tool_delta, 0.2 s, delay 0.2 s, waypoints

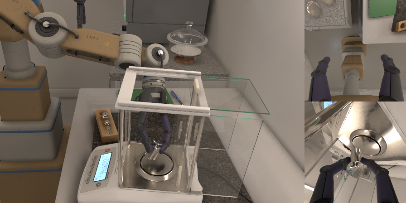R 36 438 513, 7 67 -74, 80 41 44, 21, tips 0 -18 145, 0 19 146. L -257 318 1076, 0 100 0, 12 0 -99, 126, tips 0 75 146, 0 -74 147. Camera 568, 3 52 86, 100 -7 0

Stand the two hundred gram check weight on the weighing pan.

R496501502497497515485t500516494i500477491 L500500500500500500500
